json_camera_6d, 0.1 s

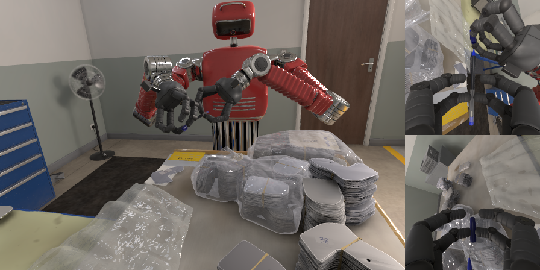R -52 -19 633, 36 80 -48, -69 58 44, 20, tips 18 -18 131, 18 18 130, -18 11 130, -18 -10 130. L -2 -61 748, -74 67 -10, -67 -74 1, 21, tips 18 19 131, 18 -18 131, -18 -9 130, -18 10 130. Camera 382, -6 -94 -33
{"right": {"position": [-0.052, -0.019, 0.633], "rotation": [-0.629, -0.170, -0.758, -0.687, 0.578, 0.441], "gripper": 0.020, "thumb": [0.018, -0.018, 0.131], "index": [0.018, 0.018, 0.130], "middle": [-0.018, 0.011, 0.130], "ring": [-0.018, -0.010, 0.130]}, "left": {"position": [-0.002, -0.061, 0.748], "rotation": [0.069, -0.078, -0.995, -0.674, -0.738, 0.011], "gripper": 0.021, "thumb": [0.018, 0.019, 0.131], "index": [0.018, -0.018, 0.131], "middle": [-0.018, -0.009, 0.130], "ring": [-0.018, 0.010, 0.130]}}

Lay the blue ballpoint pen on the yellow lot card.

{"right": {"position": [-0.057, -0.012, 0.635], "rotation": [-0.519, -0.215, -0.827, -0.766, 0.546, 0.339], "gripper": 0.020, "thumb": [0.018, -0.018, 0.131], "index": [0.018, 0.019, 0.131], "middle": [-0.018, 0.002, 0.125], "ring": [-0.018, -0.002, 0.125]}, "left": {"position": [0.008, -0.065, 0.767], "rotation": [-0.068, -0.139, -0.988, -0.667, -0.730, 0.149], "gripper": 0.021, "thumb": [0.018, 0.019, 0.131], "index": [0.018, -0.018, 0.131], "middle": [-0.018, 0.000, 0.125], "ring": [-0.018, 0.001, 0.125]}}
